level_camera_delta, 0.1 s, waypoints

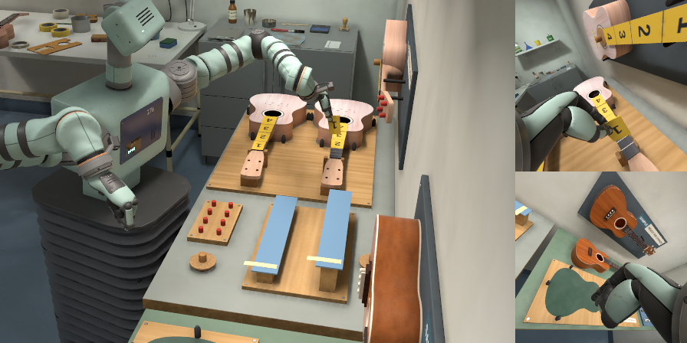R -238 647 931, 0 100 0, 76 0 -65, 0, tips 17 37 67, 15 39 104, 5 37 62. L 231 736 1656, 42 90 -8, -23 2 -97, 0, tips 13 -33 104, 14 -42 105, 6 -38 54. Base. Camera 934, 1 49 87, 100 -2 0

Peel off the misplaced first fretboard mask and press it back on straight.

R500500500t500500500i499502500m500500500 L501499500499506492500t501493498i501506498m500500500 B500500500
